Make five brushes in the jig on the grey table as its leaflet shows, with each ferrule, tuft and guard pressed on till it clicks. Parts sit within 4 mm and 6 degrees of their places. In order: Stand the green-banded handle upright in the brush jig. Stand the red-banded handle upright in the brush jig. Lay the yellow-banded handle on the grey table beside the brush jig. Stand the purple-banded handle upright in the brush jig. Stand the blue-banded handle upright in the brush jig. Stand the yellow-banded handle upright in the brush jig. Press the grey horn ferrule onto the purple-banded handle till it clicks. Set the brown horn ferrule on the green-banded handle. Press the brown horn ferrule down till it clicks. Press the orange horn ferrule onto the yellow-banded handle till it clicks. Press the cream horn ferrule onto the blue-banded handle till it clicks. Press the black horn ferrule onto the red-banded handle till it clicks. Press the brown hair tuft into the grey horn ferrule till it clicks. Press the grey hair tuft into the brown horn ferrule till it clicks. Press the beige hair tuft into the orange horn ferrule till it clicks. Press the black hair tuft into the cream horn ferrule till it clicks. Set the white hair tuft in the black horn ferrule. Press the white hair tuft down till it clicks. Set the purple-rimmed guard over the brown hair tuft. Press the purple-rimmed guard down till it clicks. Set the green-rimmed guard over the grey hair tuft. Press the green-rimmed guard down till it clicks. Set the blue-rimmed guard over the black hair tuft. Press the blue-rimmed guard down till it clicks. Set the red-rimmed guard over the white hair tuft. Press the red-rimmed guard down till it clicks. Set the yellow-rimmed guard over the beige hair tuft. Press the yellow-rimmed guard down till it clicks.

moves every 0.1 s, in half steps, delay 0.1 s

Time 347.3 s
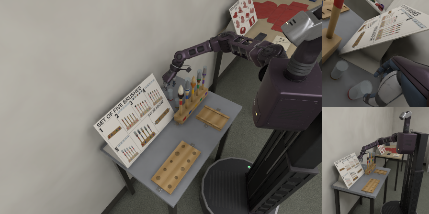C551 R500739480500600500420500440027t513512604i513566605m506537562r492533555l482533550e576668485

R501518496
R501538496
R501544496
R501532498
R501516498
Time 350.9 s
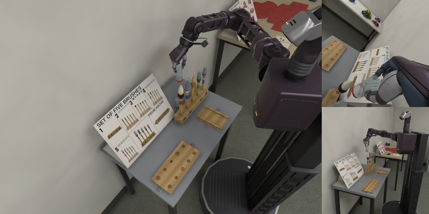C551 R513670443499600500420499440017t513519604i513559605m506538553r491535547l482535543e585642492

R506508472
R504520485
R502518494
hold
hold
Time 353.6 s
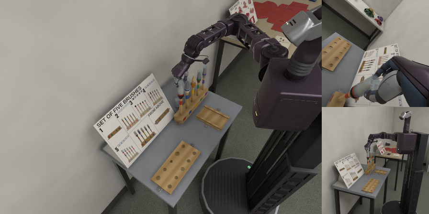C551 R514690438499600500420499439018t513518605i513559605m506538553r492536547l482535543e585648492

R500504497t500503499i500497499
R500502497t500499500i500501500
Rt500497500i500503500
R501498498t500495500i500505500
R501488498i500505500m500499504r500500501l500498502e502488501
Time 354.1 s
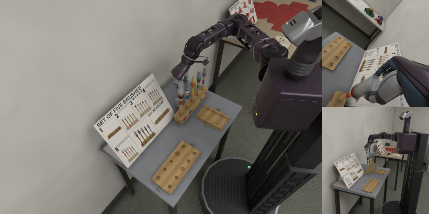C551 R514692438499600500420499439020t513517605i513561605m506538553r492536547l482535543e585649492

R501476498t500497500i500503500m500500505r500498505l500499502
R500470497t499500500m500500505r500499504l500498505
R500474497500500497500m499500505
Rm499499504r500500502l500500503
R500494497500500500500m500499504l501500501
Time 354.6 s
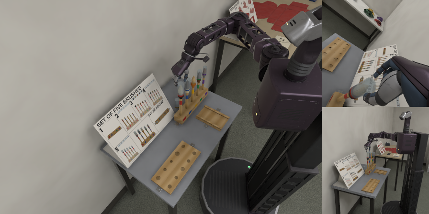C551 R514686438500600500420500439025t513513605i513565605m505537559r492535551l482533548e585646492

Rr500500502l501500501
Rt500506500i500494500r500499503l501500502
R501500498t500502500i500497500
Rt500507499i500494499m500500499r500500501l500500501
Rt500505500i500495500m499500500r500500501
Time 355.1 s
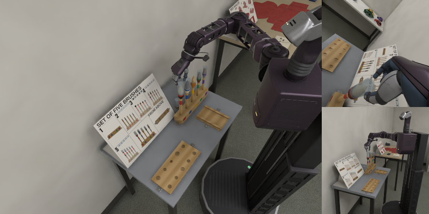C551 R514686438500600500420500439020t512517605i513561605m506536562r492533555l482533550e585646492

hold
Rt500503500i500496500m500500501
Ri500498500
Rt500505499i500495499m501500500r500500499
Rt500503500i500498500r500501500
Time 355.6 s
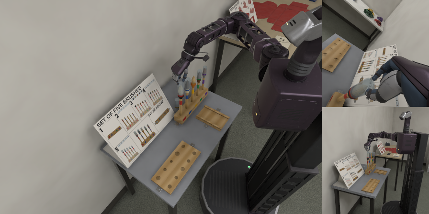C551 R514686438500600500420500439011t513522604i513556605m505536563r492534556l482533550e585646492

Rt500504499i500496499m500500499
Rt500500501i499500500m499500500r500500501
Rt500503499i500497499r500499500
Rt500498501i500502501
Rt500499500i500501500
Ri500502501
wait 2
R500510497
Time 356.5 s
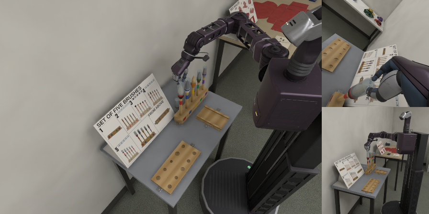C551 R514686438500600500420500439008t513525604i513554606m505536562r492533555l482533550e585646492

R501522498
R501528498
R503532500
R500532500
R499530502i500499500
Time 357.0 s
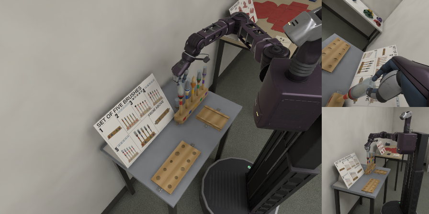C551 R514687438498600500420498439008t512524604i513554605m505536562r492533555l482533550e585647492

R499518502t501505499i501494499m500500499r500501499l500500499
R499504502t502510498i502490497m500500497r500500498l500500498
R500496500t502513497i502488497r500500497l501500498
R501492498r500500498
R501490496t501507498i501494498
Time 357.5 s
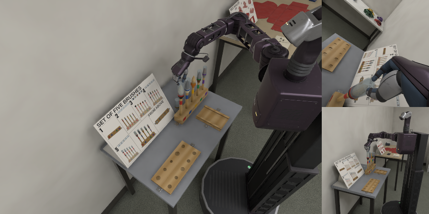C551 R514687438500600500420500439008t513524604i513554605m505536560r492533553l482533548e585647492

Rt500496500i499504500m500500502r500500501l500500501
Rt500489500i499511500r500500502
Rt500488500i499513500
R500500500i500510500m500500502l500500501
Rt500496500i500504500m500500501r500500501l500500501
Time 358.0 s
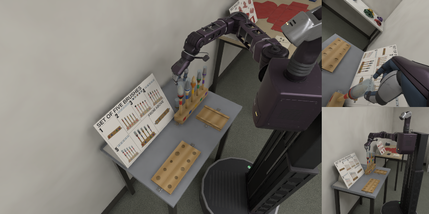C551 R514686438500600500420500439023t512515604i513564605m505536561r492533555l482533549e585646492

hold
hold
hold
hold
R501508496
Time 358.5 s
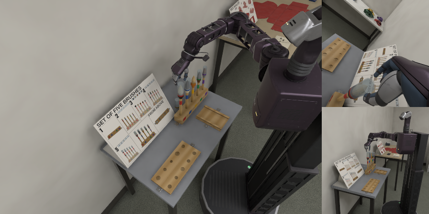C551 R514686438500600500420500439026t512513604i513566605m505536562r492533555l482533550e585646492

R501516496
R501520498
R501516498t500506500i500495500
R501510498
Rt500506500i500495500
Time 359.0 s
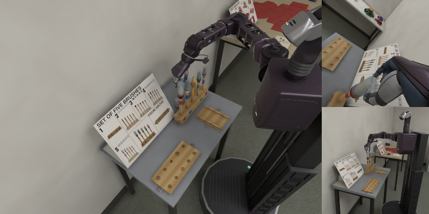C551 R514690438500600500420500439021t512516605i513563605m505536562r492533555l482533550e585648492

R500502497t500505500i500494500
Rt500504500
Rt500502499i500496499
Rt501507498i501492498m500500498r500501499l500500499
R500494497t501512497i502488497m500500497r500500497l500500498
R500490497t501513497l501500498
R501490498t501513497i501488497m500500497l501500498
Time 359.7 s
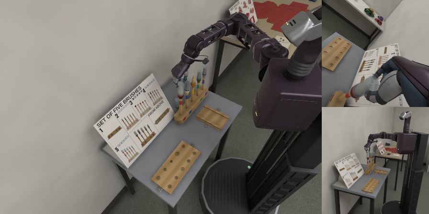C551 R514690438500600500420500439017t513519604i513560605m505536560r492534554l482533549e585647492

Rm500500497r500500498l501501498
Rr500500498l500500498
R500498497m500500497r500500498l500500498
hold
Rm500500497r500500498l500500498
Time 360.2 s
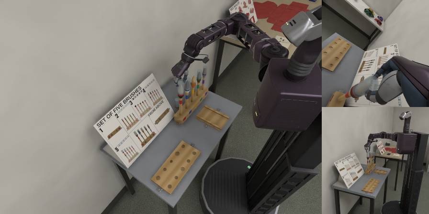C551 R514689438500600500420500439016t513519604i512560605m505536557r492533551l482533546e585647492

R501502498
R501506498t501509498i502491498
R502508497t500503500i500497500m500500501r500500501l500500501
Rt500499500i500501500
R500502497t500497500i500503500
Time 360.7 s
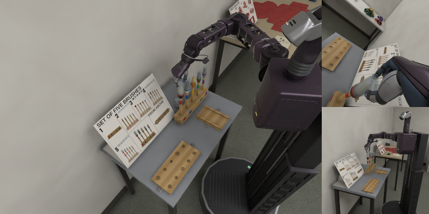C551 R514690438500600500420500439017t513519604i512560605m505536554r492533550l482533545e585648492

R500498497t500495500i500505500
R500484497
R501470498m500500502r500500501l500500501
R501454498t500498500m500500505r500500502l500500503
R500446497m500500505
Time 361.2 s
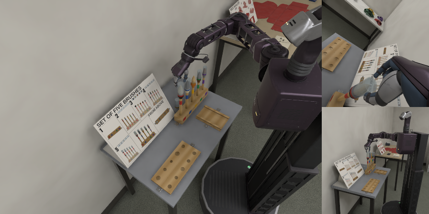C551 R514688438500600500420500439025t512514604i512565605m505536555r492533550l482533546e585647492

R501450496m500500505r500500502l500500503
R500462497r500500502
R501480498
Rr500500502
Rl500500501
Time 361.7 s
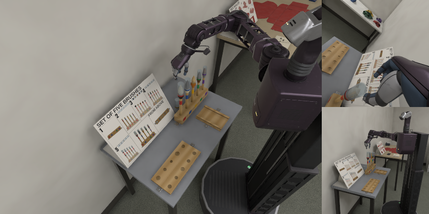C551 R514677438500600500420500439026t512513604i512566605m505536562r492533554l482533549e584644492

hold
hold
R500494497e502490501
R500482497e502476501
R500464497e502462501
R501450496e502456501
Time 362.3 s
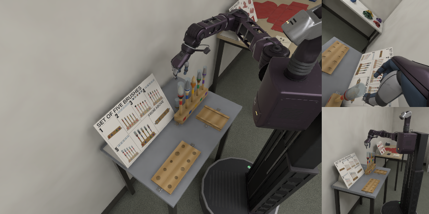C551 R514676438500600500420500439026t512513604i512566605m505536562r492533555l482533550e584642492

R502446497e500454500
R502450497e502456501
R501456498e502456501
R500466497e503460500
Re503476500
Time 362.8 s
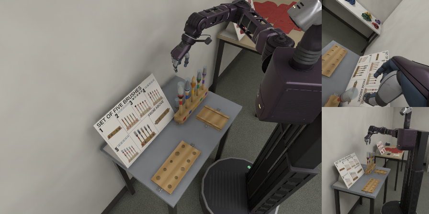C551 R514664438500600500420500439026t512513604i512566605m505536562r492533555l482533550e584631492

hold
hold
hold
hold
hold
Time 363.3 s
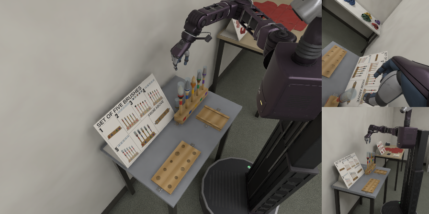C551 R514662438500600500420500439026t512513604i512566605m505536562r492533555l482533550e584628492

B503501505
B510502519
B520504538
B527506552
B528506554
B524505545
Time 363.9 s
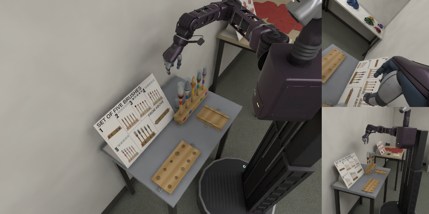C551 R499662426500600500428500431026t512513604i512566605m505536562r492533555l482533550e559628486

B514503527
hold
hold
hold
hold
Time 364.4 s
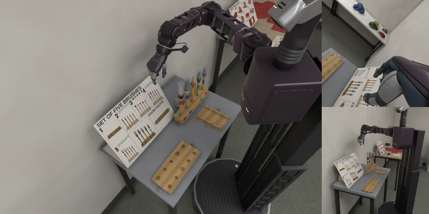C551 R491661418500600500433500426026t512513604i512566605m505536562r492533555l482533550e551628484

hold
hold
hold
hold
R507514508500496500500t500501500i500499500
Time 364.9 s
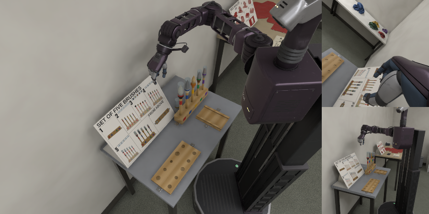C551 R490662418500600500432500426026t512513604i512566605m505536562r492533555l482533550e550628484

R510532517500492500500t501506500i501494500l501500499
R515554531500488500500t500501500i500499500l501500500
R519568541500486500500t501505499i501495499
R525582551500482500500t500499500i500501500
R527588555500480500500
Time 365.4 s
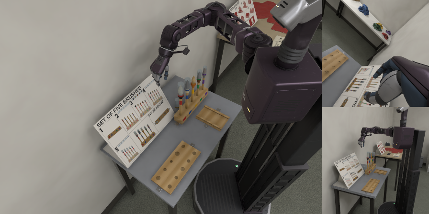C551 R493673425500600500439500421020t513517604i513562605m505536562r492533555l483533550e559631487

R527594555500480500500
R527594555500480500500
R527592555502478501500
R526592556502478501500
R526594556503478500500
